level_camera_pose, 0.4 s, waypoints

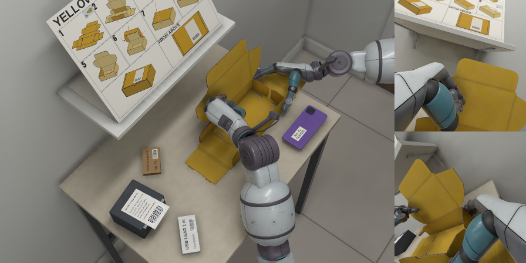R 164 1302 937, -64 32 -70, -74 0 67, 119, tips 23 -13 151, 31 137 149, 7 137 150. L 20 1191 848, 5 57 82, 90 32 -28, 0, tips 29 -55 100, 26 -60 154, 8 -54 93. Base. Camera 1338, -4 85 53, 100 5 0
R541825484436532430426500567119t500500500i500500500m500500500 L505798462505557582590532472000t500500500i500500500m500500500 B500500500

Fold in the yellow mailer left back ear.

R541826484437532429425500567114t495526503i499487504m500487502 L495799470505557582591532472000t500499500i500501500m500500501
